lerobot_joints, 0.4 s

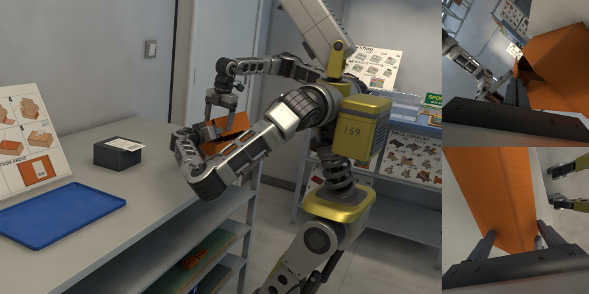R joints 100 14 -94 90 -84 88 -13, 443 -3 136, 7 -1 -100, -100 2 -7, 88. L joints 31 43 -44 101 -42 52 -56, 409 38 123, -1 -100 0, 88 -1 -48, 2. Torso joints 428. Base. Camera -392 1252 540, 52 -80 -31, -82 -57 10
{"right_j1.pos": 99.8, "right_j2.pos": 14.1, "right_j3.pos": -94.3, "right_j4.pos": 90.5, "right_j5.pos": -84.4, "right_j6.pos": 87.5, "right_j7.pos": -13.1, "right_grip.pos": 80, "left_j1.pos": 31.0, "left_j2.pos": 43.1, "left_j3.pos": -44.4, "left_j4.pos": 100.7, "left_j5.pos": -41.8, "left_j6.pos": 51.9, "left_j7.pos": -56.3, "left_grip.pos": 2, "t1.pos": 428.1, "forward.pos": 0.0, "left.pos": 0.0, "turn_left.pos": 0.0}

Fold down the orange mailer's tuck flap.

{"right_j1.pos": 99.6, "right_j2.pos": 14.4, "right_j3.pos": -94.1, "right_j4.pos": 90.5, "right_j5.pos": -84.3, "right_j6.pos": 87.3, "right_j7.pos": -13.4, "right_grip.pos": 80, "left_j1.pos": 31.0, "left_j2.pos": 43.1, "left_j3.pos": -44.4, "left_j4.pos": 100.8, "left_j5.pos": -42.1, "left_j6.pos": 51.9, "left_j7.pos": -56.6, "left_grip.pos": 12, "t1.pos": 428.1, "forward.pos": 0.0, "left.pos": 0.0, "turn_left.pos": 0.0}
